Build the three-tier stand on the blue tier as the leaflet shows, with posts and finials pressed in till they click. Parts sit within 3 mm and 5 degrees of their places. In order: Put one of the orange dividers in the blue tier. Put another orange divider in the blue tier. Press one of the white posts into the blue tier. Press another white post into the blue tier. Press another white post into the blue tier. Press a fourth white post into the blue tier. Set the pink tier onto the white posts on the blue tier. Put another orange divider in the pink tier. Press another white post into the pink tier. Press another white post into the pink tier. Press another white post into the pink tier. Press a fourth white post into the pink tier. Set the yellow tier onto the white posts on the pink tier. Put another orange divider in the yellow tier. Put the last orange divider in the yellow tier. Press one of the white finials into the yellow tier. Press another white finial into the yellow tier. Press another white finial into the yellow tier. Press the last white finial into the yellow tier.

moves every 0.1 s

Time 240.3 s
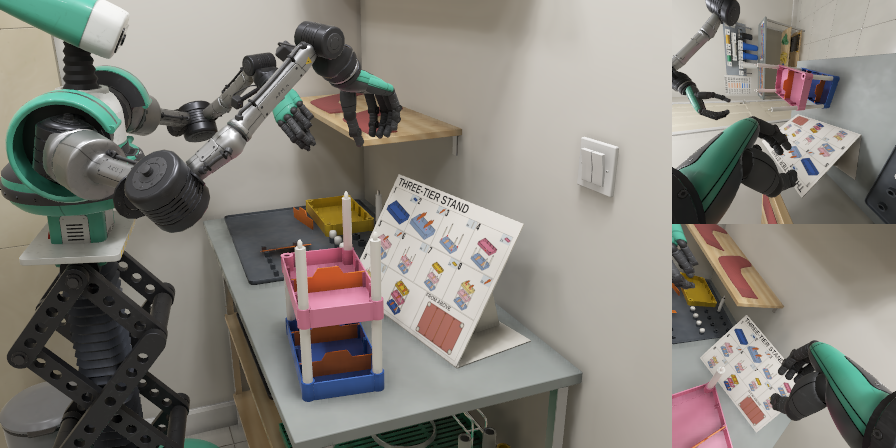C520 R509565538510599511565485574030t515525624i521569625m504569625r488570622l472572609e433569477 L479584620565576506502490600030t515475624i524431625m506430625r490460566l478461560e400584693

hold
hold
hold
hold
hold
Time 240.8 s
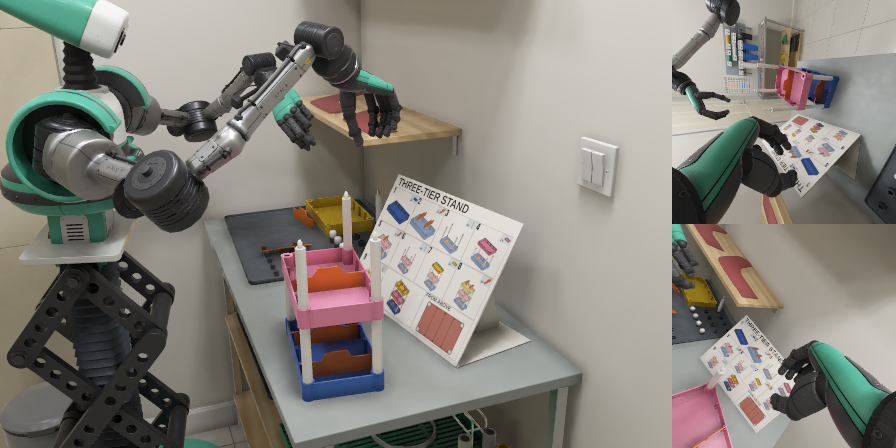C520 R509565538510599511565485574030t515525624i521569625m504569625r488570622l472572609e433569477 L479584620565576506502490599030t515475624i524431625m506430625r490460566l478461560e400584693

hold
hold
L500505506500499499500t500501500i500499500m500499500
L501511513500498498500
L503521524500496496500
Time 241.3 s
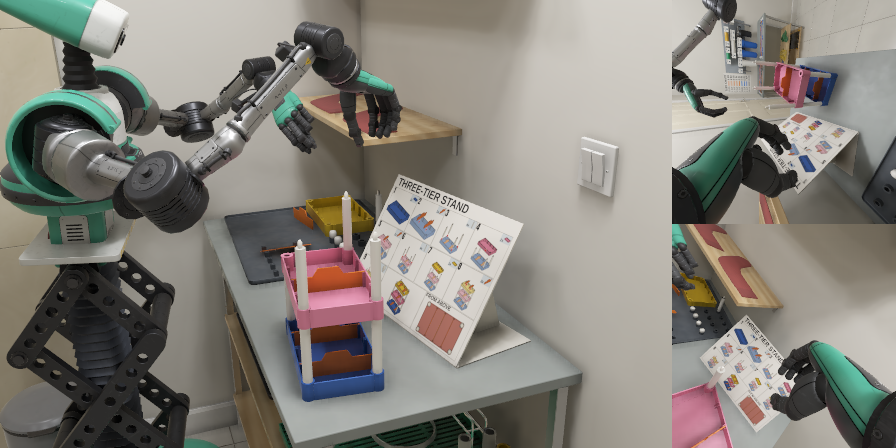C520 R509565537510599511565485574030t515525624i521569625m504569625r488570622l472572609e433569477 L479587623566574507500490600031t515476624i524430625m506429625r490460566l478461560e397585694

L504528532499494494500
L504534538499493493500
L504535540500493492500
L504536540500492492500
L505536540500492492500
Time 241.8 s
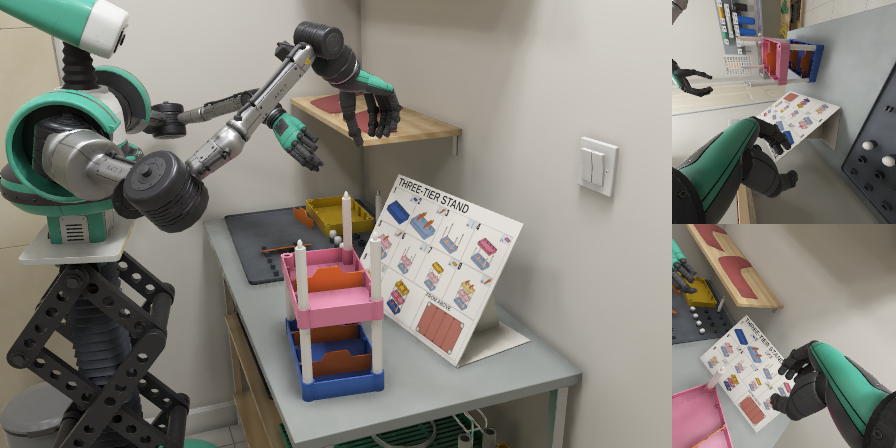C520 R509565537510599511565485574030t515525624i521569625m504569625r488570622l472572609e433569477 L481604643574566515487492599032t515476624i524430625m506429625r490460566l479461560e377585702

L509535539500493493500
L515533538500493493500
L521532537500493493500
L526531536500494494500
L528529535500494494500
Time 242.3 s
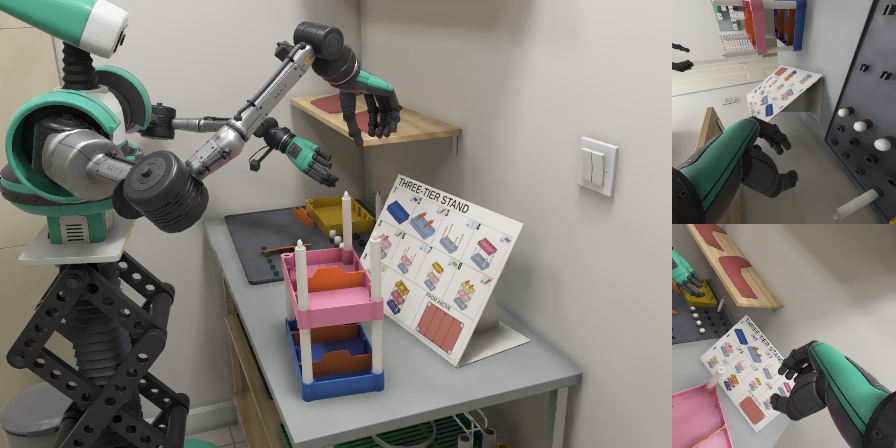C520 R509565537510599511565485574030t515525624i521569625m504569625r488570622l472572609e433569477 L491620663579557524475495597032t515476624i524430625m506429625r490460566l479461560e370586703

L529529534500494494500
L528530535500494494500
L529529534499494494500
L528528533499494494500
L526526530500495494500
